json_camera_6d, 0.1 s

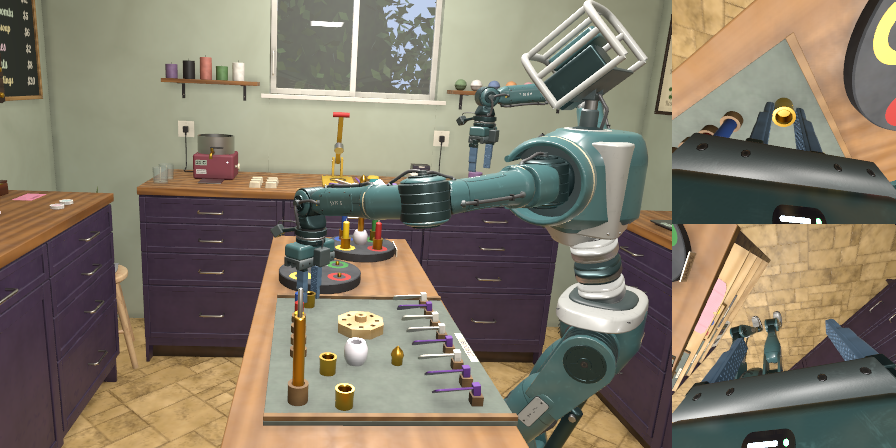R 445 -179 1733, -4 97 24, 58 -17 80, 110. L -60 155 1234, -4 97 23, 66 -15 74, 29. Base. Camera 1368, 4 -97 -24
{"right": {"position": [0.445, -0.179, 1.733], "rotation": [-0.813, -0.174, 0.555, 0.581, -0.174, 0.795], "gripper": 0.110}, "left": {"position": [-0.060, 0.155, 1.234], "rotation": [-0.754, -0.183, 0.631, 0.655, -0.150, 0.740], "gripper": 0.029}, "base": [0.000, 0.000, 0.000]}

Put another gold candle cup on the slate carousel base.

{"right": {"position": [0.445, -0.179, 1.733], "rotation": [-0.813, -0.174, 0.556, 0.581, -0.174, 0.795], "gripper": 0.110}, "left": {"position": [-0.059, 0.149, 1.233], "rotation": [-0.755, -0.182, 0.630, 0.655, -0.151, 0.741], "gripper": 0.000}, "base": [0.000, 0.000, 0.000]}
